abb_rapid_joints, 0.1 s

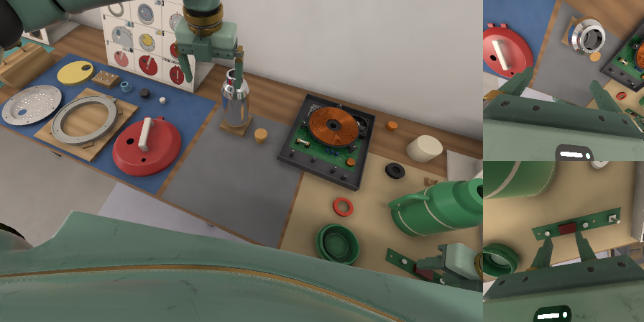R joints 51 100 -96 133 71 -58 81, 199 -422 59, 0 0 -100, -34 -94 0, 44. L joints 97 33 -91 94 127 -110 96, 499 151 251, 0 0 -100, 0 -100 0, 110. Torso joints 368. Base. Camera 119 12 586, 47 9 -88, 18 -98 0
T_ROB_R: MoveAbsJ [50.6,100.3,-95.8,133.3,71.2,-58.5,80.8], vmax, fine, tool0;
T_ROB_R: g_MoveTo 44.3;
T_ROB_L: MoveAbsJ [97.5,33.1,-90.6,93.7,127.2,-110.0,96.2], vmax, fine, tool0;
T_ROB_L: g_MoveTo 110.0;
Set_torso [367.9];
Set_base [0.0,0.0,0.0];

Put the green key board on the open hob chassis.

T_ROB_R: MoveAbsJ [49.6,98.0,-97.2,131.8,67.5,-57.4,83.1], vmax, fine, tool0;
T_ROB_L: MoveAbsJ [97.5,33.2,-90.6,93.8,127.2,-110.0,96.2], vmax, fine, tool0;
